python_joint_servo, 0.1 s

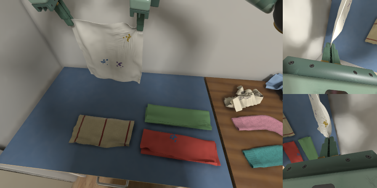R joints 116 7 -84 70 123 -112 17, 597 4 1104, 33 6 -94, 94 -13 32, 2. L joints 94 31 -46 77 122 -142 -7, 629 239 1105, 30 -12 -95, -94 11 -31, 2. Torso joints 265. Base. Head 0 52. Camera 172 0 1292, 62 0 -79, 0 -100 0
right.servo_j([2.030, 0.123, -1.459, 1.230, 2.140, -1.948, 0.292])
right.gripper.move(0.002)
left.servo_j([1.647, 0.541, -0.797, 1.341, 2.134, -2.474, -0.129])
left.gripper.move(0.002)
torso.move(0.265)
base.move(0.000, 0.000, 0.000)
head.move(0.002, 0.907)

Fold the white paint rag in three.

right.servo_j([2.031, 0.111, -1.460, 1.207, 2.138, -1.949, 0.289])
right.gripper.move(0.004)
left.servo_j([1.642, 0.529, -0.783, 1.319, 2.109, -2.469, -0.156])
left.gripper.move(0.004)
base.move(-0.003, -0.005, 0.009)
